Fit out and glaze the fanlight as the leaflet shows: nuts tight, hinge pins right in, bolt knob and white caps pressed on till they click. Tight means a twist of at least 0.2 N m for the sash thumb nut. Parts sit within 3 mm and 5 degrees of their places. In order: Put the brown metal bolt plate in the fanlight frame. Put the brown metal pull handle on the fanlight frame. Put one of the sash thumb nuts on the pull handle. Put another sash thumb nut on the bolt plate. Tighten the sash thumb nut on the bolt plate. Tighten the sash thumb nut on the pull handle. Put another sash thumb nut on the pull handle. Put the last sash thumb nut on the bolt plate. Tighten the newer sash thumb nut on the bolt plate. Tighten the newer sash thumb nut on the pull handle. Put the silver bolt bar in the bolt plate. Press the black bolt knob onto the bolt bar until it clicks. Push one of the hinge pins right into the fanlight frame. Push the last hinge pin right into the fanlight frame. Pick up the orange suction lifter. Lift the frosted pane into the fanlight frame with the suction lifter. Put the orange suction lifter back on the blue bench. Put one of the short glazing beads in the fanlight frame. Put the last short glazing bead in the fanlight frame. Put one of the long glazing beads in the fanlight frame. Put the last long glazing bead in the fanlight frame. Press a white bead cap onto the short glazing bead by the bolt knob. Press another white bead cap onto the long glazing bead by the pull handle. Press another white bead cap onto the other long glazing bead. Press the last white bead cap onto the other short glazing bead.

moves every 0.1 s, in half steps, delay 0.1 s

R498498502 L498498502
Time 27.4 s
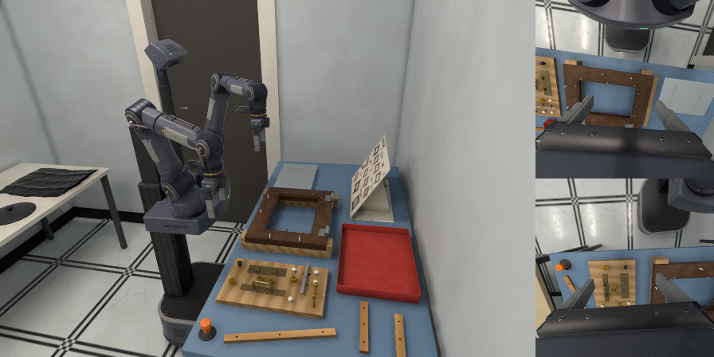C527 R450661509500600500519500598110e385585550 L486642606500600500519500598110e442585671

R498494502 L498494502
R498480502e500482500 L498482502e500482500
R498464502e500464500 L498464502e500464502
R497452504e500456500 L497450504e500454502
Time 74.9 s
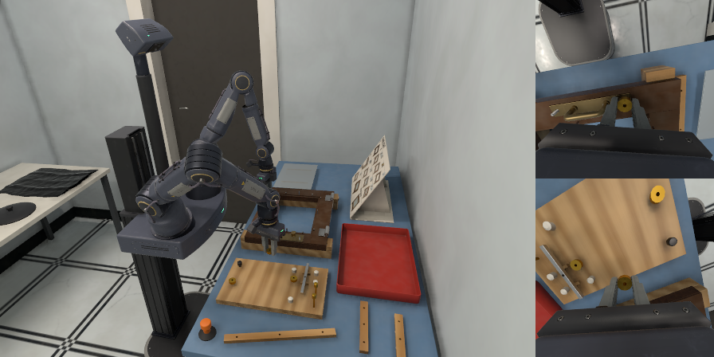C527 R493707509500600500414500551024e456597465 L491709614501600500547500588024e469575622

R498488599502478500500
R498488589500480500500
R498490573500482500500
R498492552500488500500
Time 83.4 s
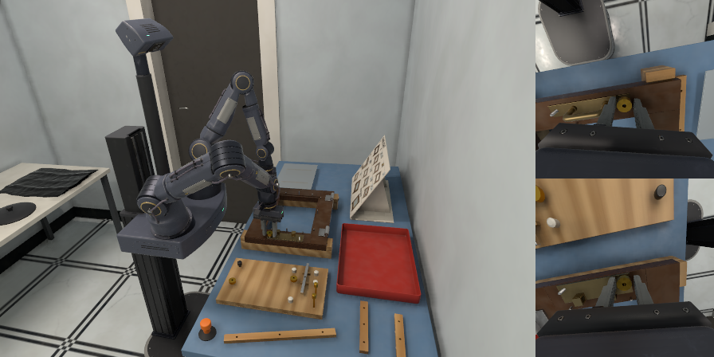C527 R493710533500600500406500533031e467601478 L491710614501600500547500588031e470576622

hold
hold
hold
R498498500500546500486e499496504 L496498499500548500486
R498498500500592500500 L496498499500594500500
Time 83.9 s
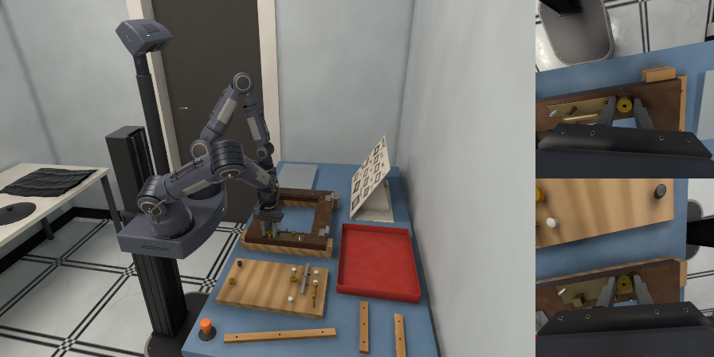C527 R493710533500600500407500537031e467601479 L491710614501600500550500586031e470576623

R498498500500612500500 L498498500500612500500
R498500500500614500500 L500498500502612498500
R498500498500614500500e495480530 L498498500502614498500
R496500501502614500506 L498500500500614500500
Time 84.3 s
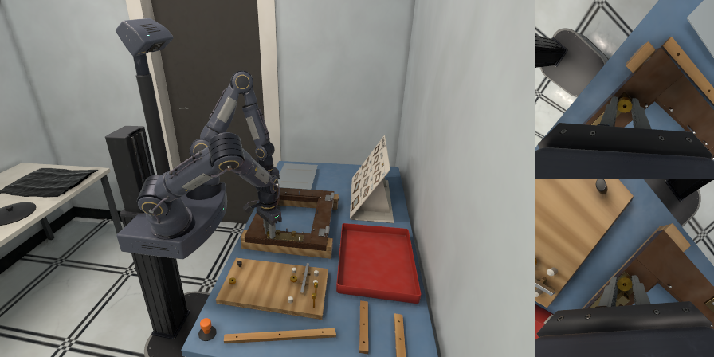C527 R493710533500600500462500593025e466596485 L491709614501600500597499523024e469577630

R496500501502616500500 L498500500500614500500
R496500501500600500500 L498500500500614500500
R496500501500522500500e502502502 L498500500502614500500
R496500501500436500500 L498500500502612498514
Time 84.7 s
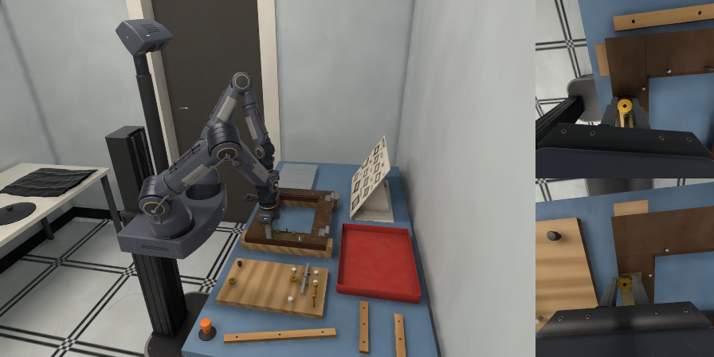C527 R493710533501600500534500594028e465592490 L491710614501600500582499442023e467580637

R498500498500394500500 L498500500502612498508
R498498500500386500500 L498500500500598500500
R498498500500386500500 L498498500500520500500
R498498500500386500500e508530465 L498498500500438500500
